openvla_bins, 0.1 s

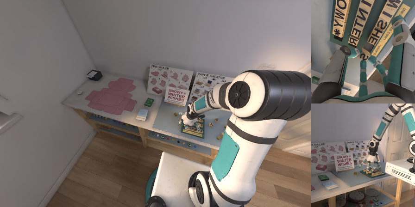R 245 163 833, 4 52 85, -74 59 -32, 25, tips 0 -19 147, 96 -31 141, 13 18 147, -11 16 146, -96 -31 142. Base. Camera 828, 0 -62 -78

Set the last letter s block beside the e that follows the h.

130 131 128 128 122 119 17 128 128 128 128 128 128 128 128 128 128 128 128 128 128 128 128 128 128
